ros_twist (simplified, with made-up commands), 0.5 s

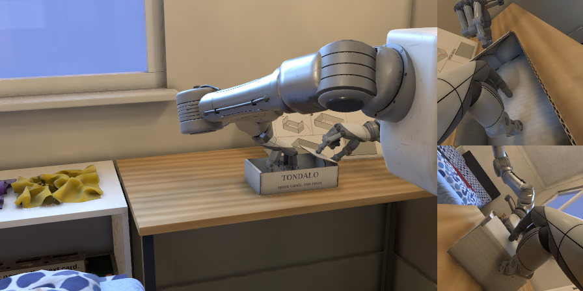R 655 -50 842, 25 66 -71, -16 75 64, 28, tips 14 21 134, 16 83 135, 7 47 80, -11 44 71. L 660 90 778, 0 0 -100, -10 99 -1, 32, tips 13 -14 134, 17 -77 134, 7 -47 79, -11 -44 70. Base. Camera -709 713 1305, 92 -28 -27, -29 -96 -1

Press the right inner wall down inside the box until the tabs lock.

right_twist: {linear: {x: -0.001, y: 0.003, z: 0.000}, angular: {x: 0.02, y: 0.00, z: 0.01}}
right_gripper: {position: 0.028}
right_thumb: {thumb_x: 0.000, thumb_y: 0.000, thumb_z: 0.000}
right_index: {index_x: 0.001, index_y: -0.002, index_z: 0.001}
right_middle: {middle_x: 0.000, middle_y: 0.000, middle_z: 0.000}
right_ring: {ring_x: 0.000, ring_y: 0.000, ring_z: 0.000}
left_twist: {linear: {x: 0.000, y: 0.000, z: 0.000}, angular: {x: 0.00, y: 0.00, z: 0.00}}
left_gripper: {position: 0.036}
left_thumb: {thumb_x: 0.000, thumb_y: 0.000, thumb_z: 0.000}
left_index: {index_x: 0.000, index_y: 0.000, index_z: 0.000}
left_middle: {middle_x: 0.000, middle_y: 0.000, middle_z: 0.000}
left_ring: {ring_x: 0.000, ring_y: 0.000, ring_z: 0.000}
cmd_vel: {linear: {x: 0.000, y: 0.000}, angular: {z: 0.000}}
